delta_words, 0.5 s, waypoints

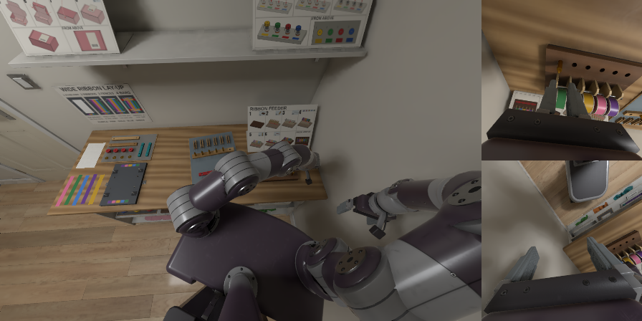R 416 608 130, 0 100 0, -93 0 36, 94. L 302 807 434, -2 94 35, -100 0 -6, 22. Base. Head 21 59. Camera 915, 0 86 51, 100 0 0

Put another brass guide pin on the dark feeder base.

R left 1 away 1 tipaway 0 L left 170 up 24 away 72 tipnear 4 ccw 4 B500500500
